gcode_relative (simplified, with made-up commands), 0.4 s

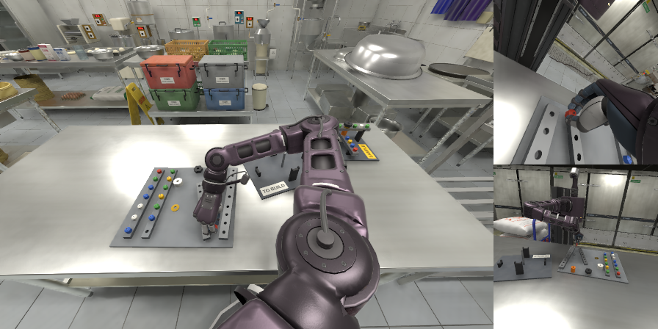R 312 -186 62, -1 5 -100, -36 93 5, 9, tips 13 27 104, 19 48 105, 5 49 105, -9 35 47, -18 35 43. Base. Head -52 44. Camera 100 -68 531, 44 -56 -70, -79 -61 0

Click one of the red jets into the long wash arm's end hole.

G91 G1 X-16.6 Y-11.8 Z1.3 A0.0 B0.0 C0.0 S0.0
M100 (thumb) -1.9 -6.1 3.4
M100 (index) 0.6 3.4 1.9
M100 (middle) -0.2 1.9 0.8
M100 (little) -0.4 1.0 0.1
